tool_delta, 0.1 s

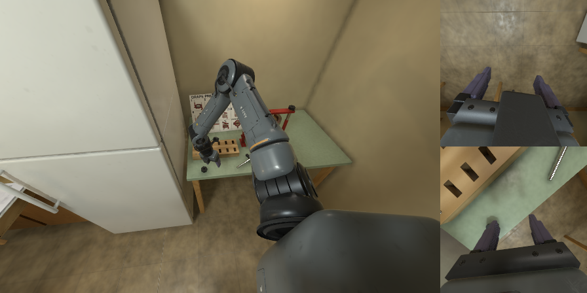R -40 704 539, 22 97 14, 90 -14 -40, 64. L -202 759 -224, 0 100 0, 8 0 100, 94. Base. Head -85 46. Camera 1532, 0 72 69, 100 0 0

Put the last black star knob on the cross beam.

R489472510509489489500 L500500500 B500500500 E501500
